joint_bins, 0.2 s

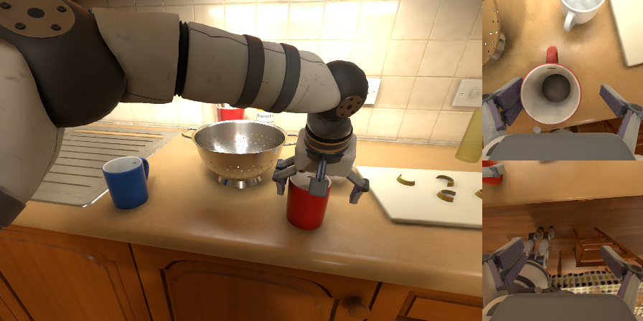R joints 162 47 64 87 -49 -115 43, 309 -285 252, 0 0 -100, -7 -100 0, 120. L joints 132 -2 63 72 -70 -64 59, 494 -58 67, 42 -7 -91, -17 -99 0, 120. Torso joints 440. Camera 96 17 327, 88 16 -45, 18 -98 0

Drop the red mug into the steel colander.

129 128 128 128 128 128 128 255 126 134 131 129 123 126 125 255 128
